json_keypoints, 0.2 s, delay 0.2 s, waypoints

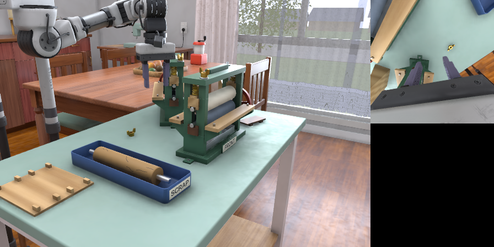R 631 22 1026, 1 0 -100, -77 -64 -1, 52. Base. Camera 965 -887 1229, -24 91 -33, 97 26 1
{"arm": {"points": [630.4, 21.7, 1145.7, 659.2, 45.3, 1026.0, 603.4, -0.8, 1025.4]}, "base": [0.0, 0.0, 0.000]}

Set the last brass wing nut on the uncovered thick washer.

{"arm": {"points": [564.7, -6.4, 1058.5, 581.2, 26.2, 938.5, 549.1, -38.8, 938.4]}, "base": [-0.7, 0.3, 0.000]}
